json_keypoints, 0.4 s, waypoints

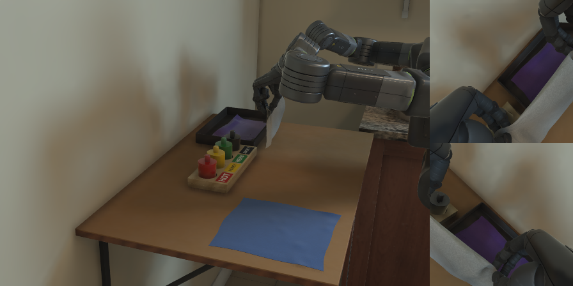R 483 -108 1059, 1 0 -100, 98 20 1, 0, tips 17 46 121, 24 60 125, 6 59 125, -10 43 56, -22 42 51. L 472 70 1060, 1 0 -100, -98 20 -1, 0, tips 16 -40 123, 23 -54 125, 6 -53 124, -10 -43 56, -22 -41 51. Base. Camera 23 1507 1531, 37 -86 -36, -92 -40 1
{"right": {"points": [482.3, -108.1, 1179.1, 473.5, -109.8, 1059.0, 493.1, -105.8, 1059.1], "thumb": [17.3, 45.7, 121.1], "index": [24.1, 60.5, 125.2], "middle": [5.8, 59.0, 124.7], "ring": [-10.1, 43.3, 55.9], "little": [-21.9, 41.9, 51.0]}, "left": {"points": [471.5, 69.7, 1179.8, 462.6, 71.6, 1059.7, 482.2, 67.5, 1059.9], "thumb": [15.6, -40.4, 122.7], "index": [22.7, -53.9, 124.7], "middle": [5.6, -52.8, 124.2], "ring": [-9.9, -42.6, 55.8], "little": [-21.8, -41.5, 50.7]}, "base": [0.0, 0.0, 0.000]}

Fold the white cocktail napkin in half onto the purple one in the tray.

{"right": {"points": [486.7, -174.5, 1175.2, 479.6, -176.6, 1055.0, 499.2, -172.6, 1055.4], "thumb": [17.3, 56.9, 116.1], "index": [22.4, 50.5, 121.4], "middle": [5.5, 50.0, 120.4], "ring": [-9.8, 43.7, 55.4], "little": [-21.2, 41.1, 51.8]}, "left": {"points": [474.6, 4.3, 1176.1, 468.3, 6.2, 1055.9, 487.8, 2.1, 1056.5], "thumb": [17.6, -56.5, 116.1], "index": [21.1, -45.1, 120.9], "middle": [5.5, -44.8, 120.0], "ring": [-10.0, -42.9, 55.5], "little": [-20.8, -41.4, 51.5]}, "base": [-0.1, 0.1, 0.000]}
